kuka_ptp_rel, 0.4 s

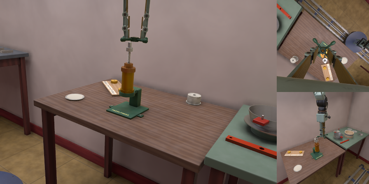R joints 63 34 105 -1 41 92, 368 -663 1120, -1 -1 -100, -45 89 -1, 43. Torso joints 238. Camera -471 -1132 1198, 84 44 -31, 48 -87 7

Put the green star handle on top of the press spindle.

PTP_REL {A1 -4.79, A2 -1.62, A3 2.05, A4 0.08, A5 -0.76, A6 -6.10}
GRIP(33.9)
